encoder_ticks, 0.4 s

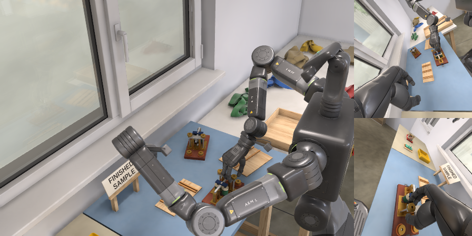R joints 106 20 -130 130 31 -39 84, 299 14 98, 1 0 -100, 51 86 0, 30, tips 15 24 124, 24 71 126, 6 66 124, -10 41 66, -21 39 59. L joints 68 53 -22 77 97 -114 -50, 449 379 344, 0 -1 -100, -26 97 -1, 17, tips 15 -24 124, 15 -69 126, 7 -43 74, -10 -40 66, -21 -40 59. Torso joints 369. Base. Camera -118 1156 1167, 43 -72 -54, -87 -49 -4
3253,2274,567,3530,2396,1607,3004,30,15,24,124,24,71,126,6,66,124,-10,41,66,-21,39,59,2820,2652,1801,2929,3155,755,1484,17,15,-24,124,15,-69,126,7,-43,74,-10,-40,66,-21,-40,59,369,0,0,2048

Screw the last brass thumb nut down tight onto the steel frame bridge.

3399,2135,384,3369,2330,2161,2779,32,15,24,124,24,71,126,7,70,125,-10,41,66,-21,40,59,2822,2652,1801,2931,3155,755,1486,17,15,-24,124,15,-68,126,6,-43,73,-10,-40,65,-21,-40,59,369,0,0,2048
